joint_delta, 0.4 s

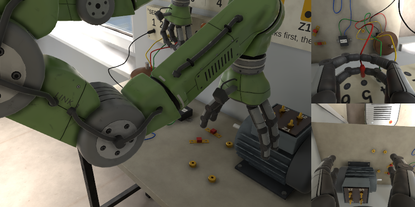R joints 13 -36 66 89 105 165 2, 376 -264 207, 0 0 -100, 0 100 0, 126, tips 18 -74 147, 18 74 147, -18 74 147, -18 -74 147. L joints -11 26 42 39 117 140 34, 617 136 235, -1 16 -99, 17 97 16, 0, tips 18 0 129, 18 -14 129, -18 -12 131, -18 10 129. Torso joints 804. Base. Camera -78 -494 577, 59 62 -52, 71 -70 -3

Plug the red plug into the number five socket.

L501494471546535449548500t500490492i500516490m500522486r500481489 B500500500
